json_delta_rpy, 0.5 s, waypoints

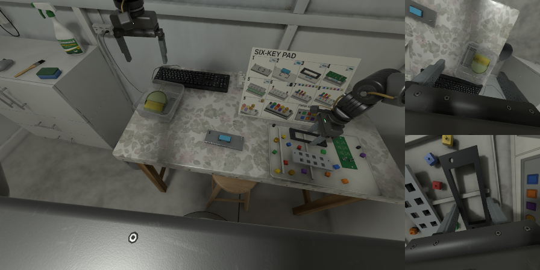R 545 -439 27, 0 11 -99, 99 -11 -1, 57. L 588 235 325, 0 0 -100, 0 100 0, 110. Base. Camera 121 7 603, 56 5 -83, 10 -100 0

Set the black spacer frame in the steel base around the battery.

{"right": {"position": {"x": -1.6, "y": 16.1, "z": 46.0}, "rotation": {"roll": -6.4, "pitch": 0.3, "yaw": -13.6}, "grip": 0.45}}
